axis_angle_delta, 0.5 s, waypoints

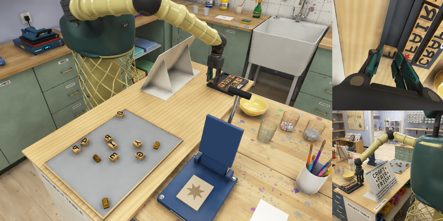R 721 197 57, 0 0 -100, 100 1 0, 33. Base. Camera 1296 -905 770, -51 60 -62, 76 65 0

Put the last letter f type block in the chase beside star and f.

position: 0.0 0.0 -0.4; rotation: 0.21 -0.83 0.51 0.1; gripper: 2.4
